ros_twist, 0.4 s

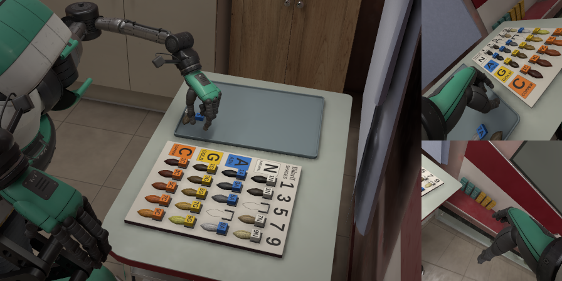R 420 -350 328, 0 0 -100, 100 0 0, 96, tips 15 -12 123, 21 106 124, 4 106 125, -13 107 122, -28 104 102. L 431 334 60, -3 -19 -98, -92 40 -5, 16, tips 15 -25 124, 15 -69 126, 6 -43 74, -10 -40 66, -21 -39 59. Base. Camera 752 -830 950, -19 76 -62, 97 26 2

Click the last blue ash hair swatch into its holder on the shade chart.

right_twist: {linear: {x: 0.000, y: 0.000, z: 0.000}, angular: {x: 0.00, y: 0.00, z: 0.00}}
right_gripper: {position: 0.096}
right_thumb: {thumb_x: 0.000, thumb_y: 0.000, thumb_z: 0.000}
right_index: {index_x: 0.000, index_y: 0.000, index_z: 0.000}
right_middle: {middle_x: 0.000, middle_y: 0.000, middle_z: 0.000}
right_ring: {ring_x: 0.000, ring_y: 0.000, ring_z: 0.000}
right_little: {little_x: 0.000, little_y: 0.000, little_z: 0.000}
left_twist: {linear: {x: -0.048, y: 0.204, z: -0.020}, angular: {x: 0.12, y: -0.02, z: 0.76}}
left_gripper: {position: 0.016}
left_thumb: {thumb_x: 0.000, thumb_y: 0.000, thumb_z: 0.000}
left_index: {index_x: 0.000, index_y: 0.000, index_z: 0.000}
left_middle: {middle_x: 0.000, middle_y: 0.000, middle_z: 0.000}
left_ring: {ring_x: 0.000, ring_y: 0.000, ring_z: 0.000}
left_little: {little_x: 0.000, little_y: 0.000, little_z: 0.000}
cmd_vel: {linear: {x: 0.000, y: 0.000}, angular: {z: 0.000}}
